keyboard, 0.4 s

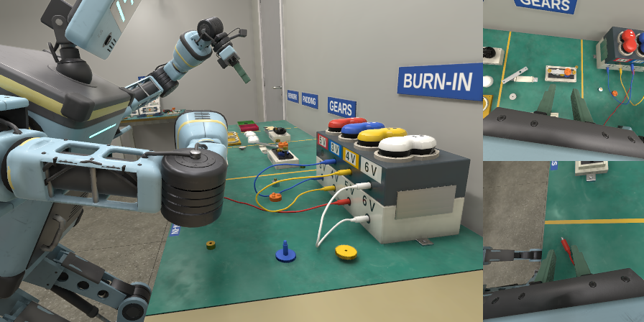R -155 283 814, -19 84 51, 95 1 33, 31. L 17 17 1066, 54 84 -4, -7 0 -100, 31. Base. Camera 333, -2 29 96, 100 8 0

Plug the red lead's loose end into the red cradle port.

R> a3 f11 w3 q1
